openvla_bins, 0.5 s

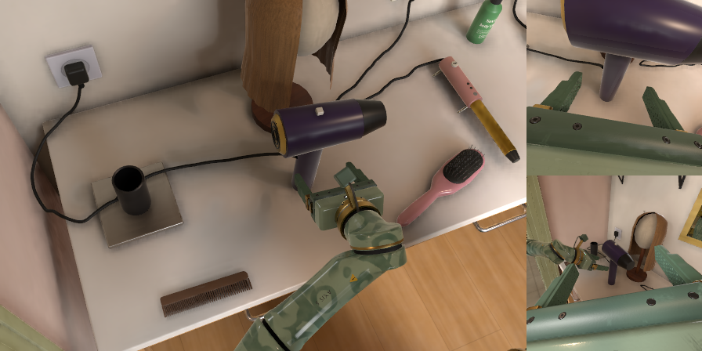R 454 -54 737, -96 -25 16, 27 -95 17, 110. L 111 0 950, -27 -50 82, 96 -22 19, 88. Camera 1829, 5 -49 -87

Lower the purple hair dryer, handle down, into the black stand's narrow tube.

128 128 128 128 128 128 255 115 106 167 128 128 128 204
